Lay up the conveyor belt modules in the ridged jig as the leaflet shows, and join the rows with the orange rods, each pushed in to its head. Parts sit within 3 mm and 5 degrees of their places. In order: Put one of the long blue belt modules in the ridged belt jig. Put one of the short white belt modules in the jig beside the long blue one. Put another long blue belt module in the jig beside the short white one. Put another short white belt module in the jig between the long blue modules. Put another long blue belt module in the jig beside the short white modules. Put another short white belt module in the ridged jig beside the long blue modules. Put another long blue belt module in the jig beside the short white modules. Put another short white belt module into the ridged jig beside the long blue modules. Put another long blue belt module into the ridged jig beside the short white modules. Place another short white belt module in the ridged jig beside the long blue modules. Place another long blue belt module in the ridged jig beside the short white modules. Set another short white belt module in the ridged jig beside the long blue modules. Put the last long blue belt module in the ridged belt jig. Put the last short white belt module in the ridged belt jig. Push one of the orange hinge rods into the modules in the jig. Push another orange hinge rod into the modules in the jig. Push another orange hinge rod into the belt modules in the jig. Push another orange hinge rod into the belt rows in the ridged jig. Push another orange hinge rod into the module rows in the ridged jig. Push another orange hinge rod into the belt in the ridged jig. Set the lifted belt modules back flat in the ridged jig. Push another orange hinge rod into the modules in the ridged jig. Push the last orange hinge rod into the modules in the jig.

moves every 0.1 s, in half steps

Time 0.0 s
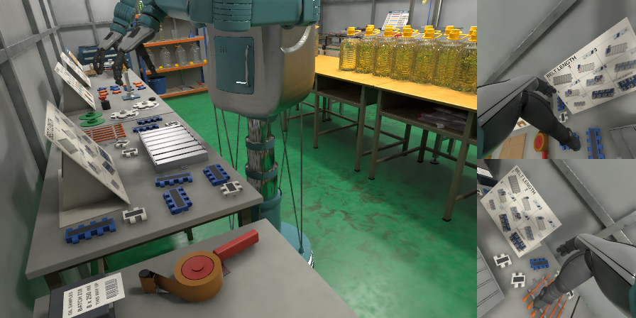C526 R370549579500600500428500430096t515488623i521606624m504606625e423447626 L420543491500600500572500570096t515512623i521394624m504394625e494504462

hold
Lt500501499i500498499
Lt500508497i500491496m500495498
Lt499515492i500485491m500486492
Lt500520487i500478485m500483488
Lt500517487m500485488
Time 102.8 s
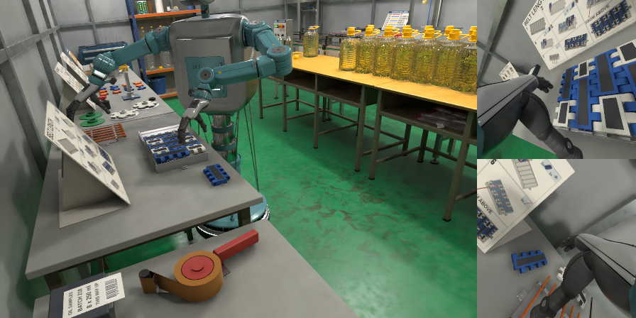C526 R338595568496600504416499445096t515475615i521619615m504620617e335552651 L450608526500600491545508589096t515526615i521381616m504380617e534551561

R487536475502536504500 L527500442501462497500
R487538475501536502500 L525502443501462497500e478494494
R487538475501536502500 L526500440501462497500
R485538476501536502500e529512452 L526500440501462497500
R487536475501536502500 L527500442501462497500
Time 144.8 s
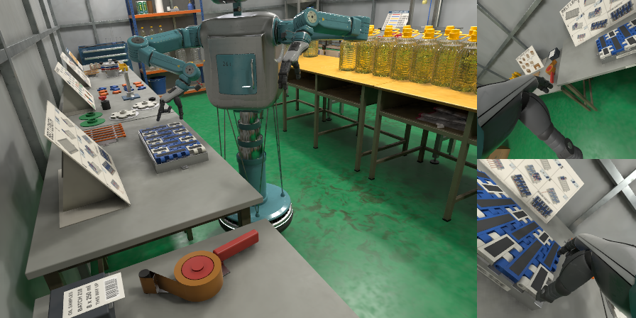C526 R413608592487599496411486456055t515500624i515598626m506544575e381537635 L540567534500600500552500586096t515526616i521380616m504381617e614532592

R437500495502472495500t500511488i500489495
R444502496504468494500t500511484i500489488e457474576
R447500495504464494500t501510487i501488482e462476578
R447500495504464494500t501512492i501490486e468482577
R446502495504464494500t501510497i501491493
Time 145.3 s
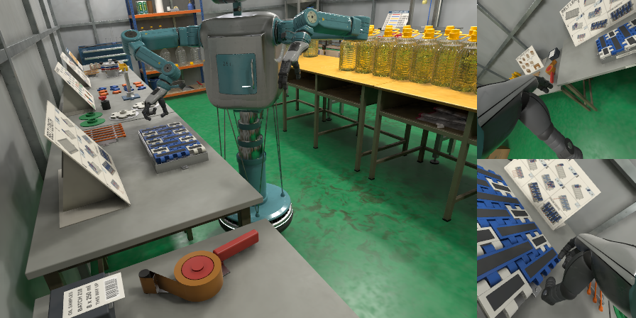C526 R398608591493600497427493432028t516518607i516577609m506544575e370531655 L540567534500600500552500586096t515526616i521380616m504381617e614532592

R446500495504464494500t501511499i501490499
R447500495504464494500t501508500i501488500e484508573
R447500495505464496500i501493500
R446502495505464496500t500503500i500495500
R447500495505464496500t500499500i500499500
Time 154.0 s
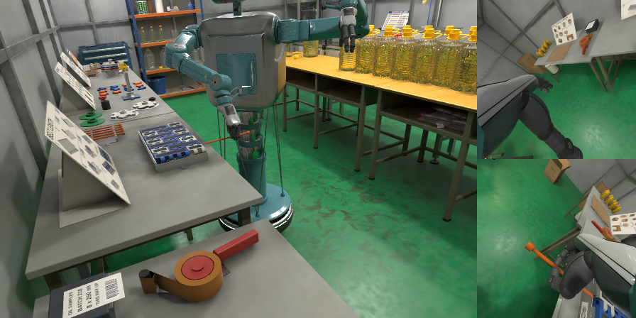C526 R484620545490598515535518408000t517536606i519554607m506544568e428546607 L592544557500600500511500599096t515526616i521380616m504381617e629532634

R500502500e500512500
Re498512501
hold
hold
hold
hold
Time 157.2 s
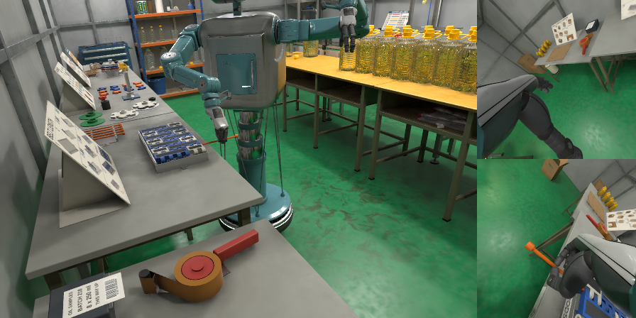C526 R471620540488598514534517408000t518536606i519554608m506544568e423555610 L592544557500600500511500599096t515526616i521380616m504381617e629532634

R452500480
R454500481
R459500481
R468500486
R478502490
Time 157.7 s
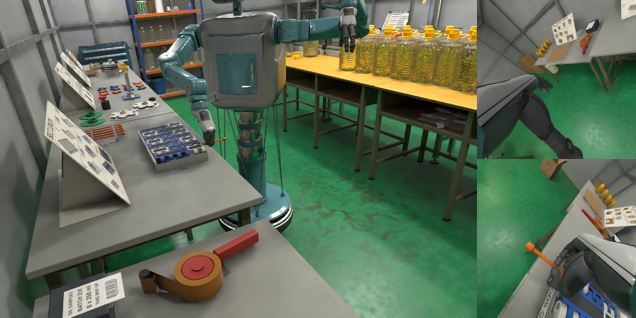C526 R460620535488598514534517408000t518536606i519554607m506544568e420554611 L592544557500600500511500599096t515526616i521380616m504381617e629532634

hold
R497500499
hold
hold
hold
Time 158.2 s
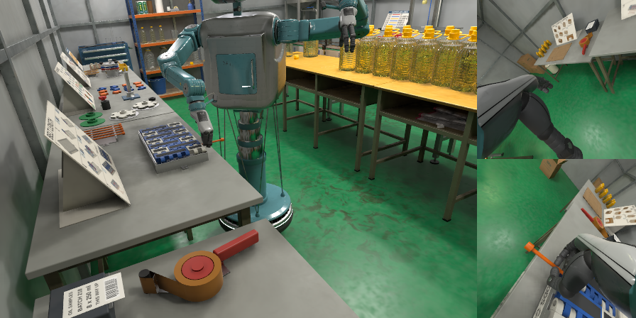C526 R458621534488598514534517408000t518536606i519554607m506544568e420555611 L592544557500600500511500599096t515526616i521380616m504381617e629532634

Ri500499500
Rt500501500
Rt500499500i500501500
Rt500498500
Rt500498500i500502500
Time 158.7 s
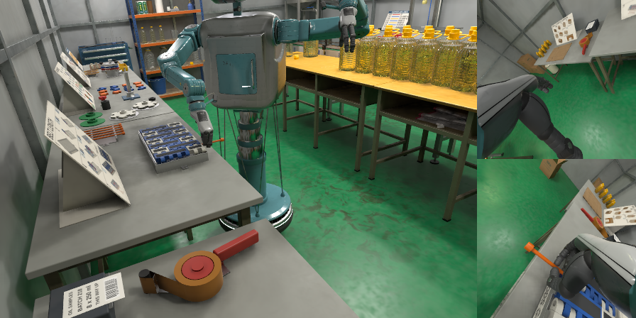C526 R458621534488598514534517408000t518535606i519555608m506544568e420555611 L592544557500600500511500599096t515526616i521380616m504381617e629532634

Rt500497501i499503500
Rt500494501i499508500m500500501
Rt500494501i499508500m500499503
Rt500497500m500498504
Rt500499499i500503500m500499504
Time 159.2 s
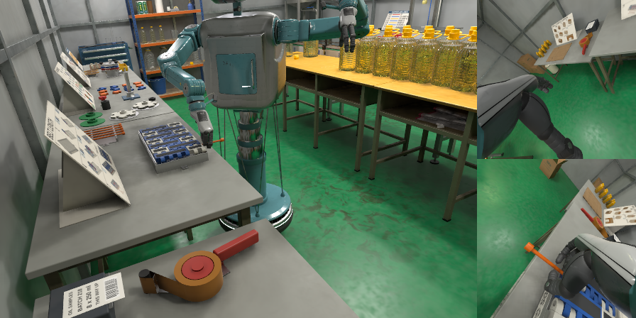C526 R458621534488598514534517408010t517529607i518564608m506543571e420555611 L592544557500600500511500599096t515526616i521380616m504381617e629532634

R500498500m500500504
R500488500i500501500
R503478501
R518472512501498497500
R536472528502496495500
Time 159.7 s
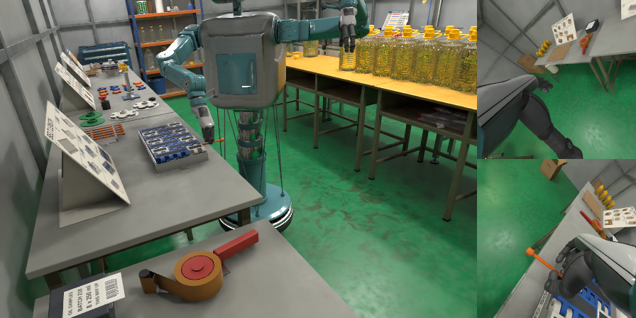C526 R461616536489598514535517408010t518529606i518565608m506543574e418553611 L592544557500600500511500599096t515526616i521380616m504381617e629532634

R557482545504494494500e487490501
R571494554504494494500
R567508549504494494500 L502500499
R550522539
R527528523501498497500
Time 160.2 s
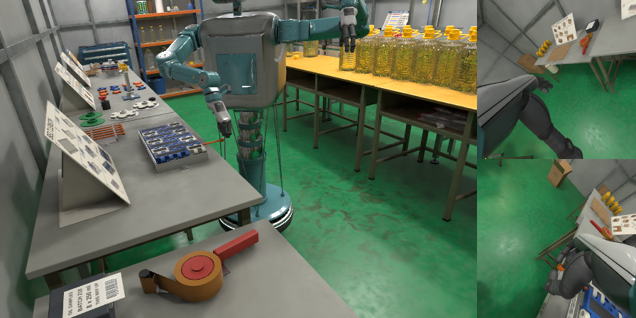C526 R476617548493598516540517410010t518529606i518565608m506543574e418554612 L593544557500600500511500599096t515526616i521380616m504381617e629532634

R509526507
R492516497
R481506491
R473502488
R470500487
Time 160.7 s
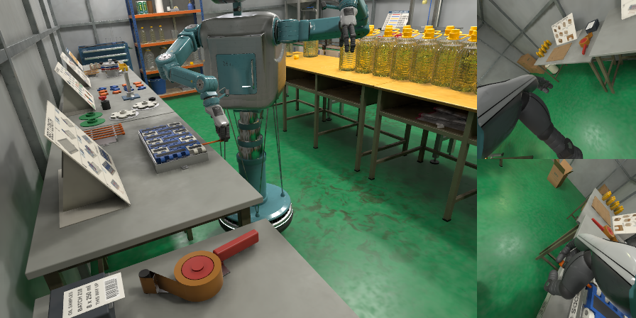C526 R473620546493598516540517410010t518529606i518565608m506543574e417556613 L593544557500600500511500599096t515526616i521380616m504381617e629532634

R469500485
R469500485
R469500485
R470500487
R468500488
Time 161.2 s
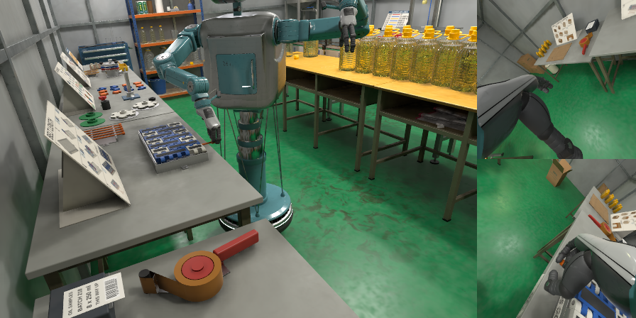C526 R464620543493598516540517410010t518529606i518565608m506543574e415556613 L593544557500600500511500599096t515526616i521380616m504381617e629532634

R468500486
R468500486
R470500487
R475500487
R481500491
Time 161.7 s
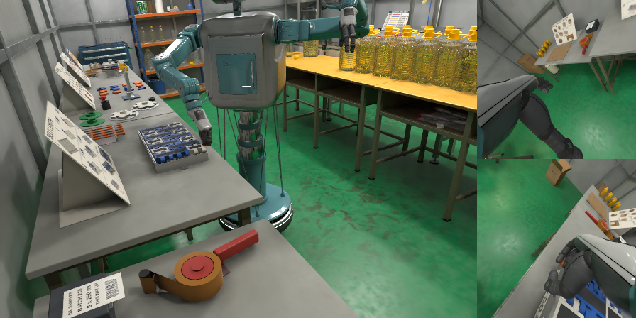C526 R457620539493598516540517410010t518529606i518565608m506543574e413556614 L593544557500600500511500599096t515526616i521380616m504381617e629532634

R486500493
R492500497
R497500499
hold
hold
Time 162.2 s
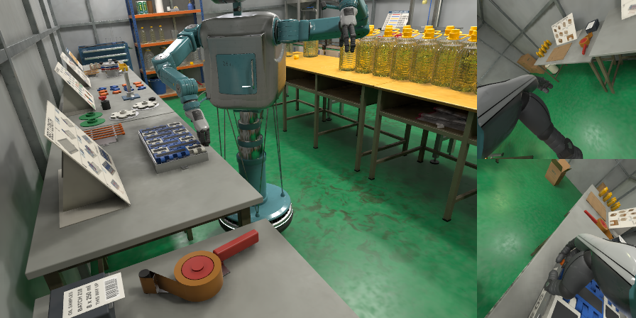C526 R455620538493599516540517410010t518529606i518565608m506543574e413556614 L593544557500600500511500599096t515526616i521380616m504381617e629532634

R500486500t500501500i500499499
R498468501t500502500i500497499m500500498e489476496
R487446506t500502499m500500497
R471436513t500501500i500499500m500500501
R442450527t500501500i500499500m500500501
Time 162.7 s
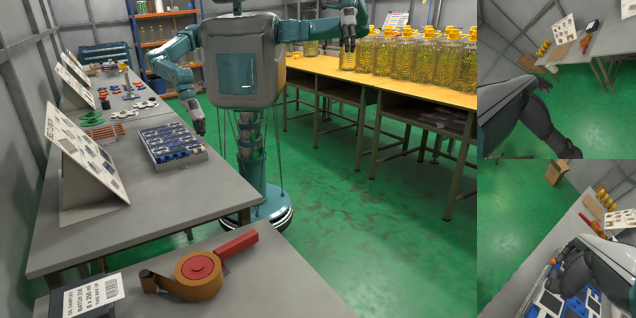C526 R451609540493599515540517410007t518531606i518563607m506543573e408550615 L593544557500600500511500599096t515526616i521380616m504381617e629532634

R415472541t500501500i500499500m500501499
R401492548t500499500i500499500m500501501
R397502549t500501500i500498500m500500499e425496559
R399508548t500500501i500500501m500500502e433494562
R399508548 L500500500
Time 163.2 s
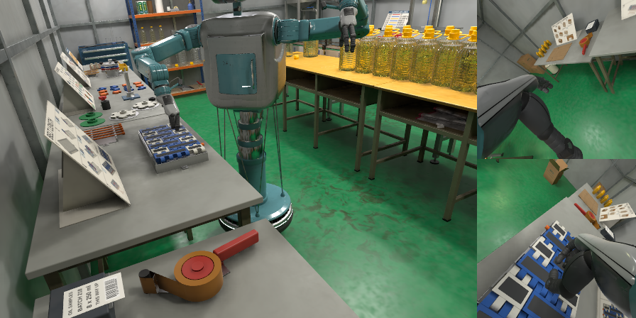C526 R427607552493599515540517410006t518531606i518562607m506543573e387548630 L593544557500600500511500599096t515526616i521380616m504381617e629532634

R399510548
R399508548
R399508548
R399508548
R397508549
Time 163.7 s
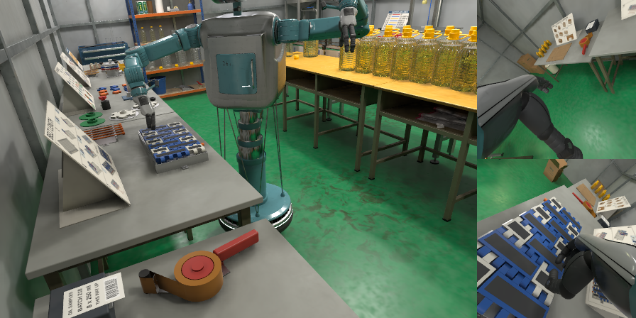C526 R400609565493599515540517410007t518531607i518562608m506544574e375548647 L593544557500600500511500599096t515526616i521380616m504381617e629532634

R397508549e473490553
R398508547
R398508547501500502500
R399508548
R399508548
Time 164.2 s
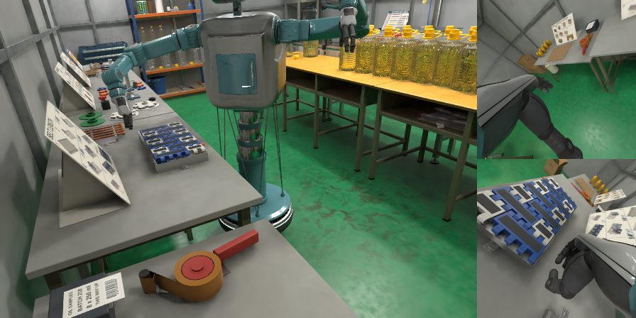C526 R370612579493598516540517410007t518531607i518562608m506544574e370547661 L593544557500600500511500599096t515526616i521380616m504381617e629532634

R399508548
R401508548
R408510544
R418510538
R435512531e501500493
